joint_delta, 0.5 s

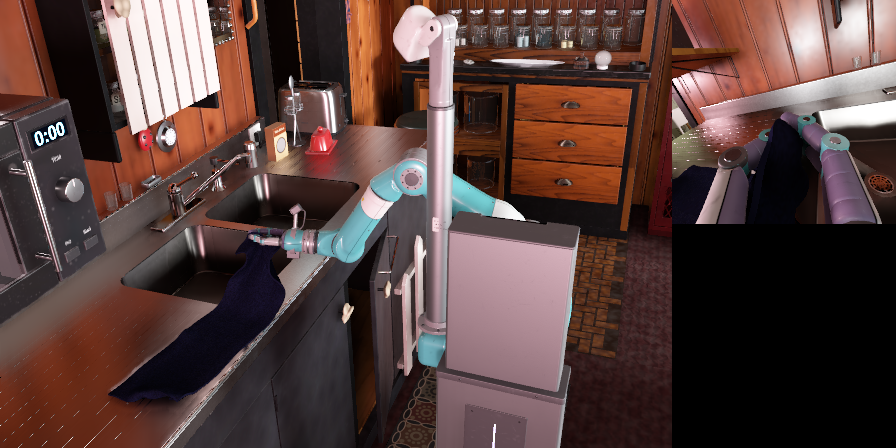R joints -97 50 98 150 73 -91, -48 617 1087, -26 96 9, 93 28 -24, 0, tips 0 -1 120, 10 4 124, -10 8 125. Torso joints 582. Camera -1278 -195 1839, 81 38 -45, 40 -91 -7

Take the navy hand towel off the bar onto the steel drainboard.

R529588513528629578500t500513493i500486493m500481491
